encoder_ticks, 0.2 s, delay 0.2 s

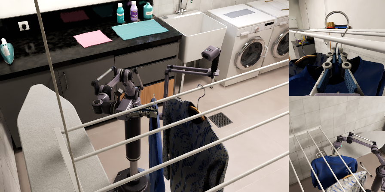R joints -6 36 72 97 84 -89, 553 296 1411, -1 99 13, 100 1 -4, 3. Camera 1328 503 2113, -75 -24 -61, -31 95 1
1977,2458,2871,3157,3005,1040,3

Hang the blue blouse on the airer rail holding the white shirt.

1989,2513,2831,3120,3085,1035,0
